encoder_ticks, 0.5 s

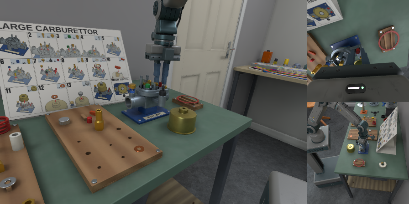R joints 22 35 -17 90 12 57 -9, 524 -304 89, 0 1 -100, -54 -84 -1, 18. Torso joints 484. Camera 236 237 243, 46 -81 -36, -85 -52 7
2293,2441,1853,3071,2184,2700,1942,18,484

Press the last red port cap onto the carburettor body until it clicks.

2275,2406,1850,3059,2167,2740,1951,18,484
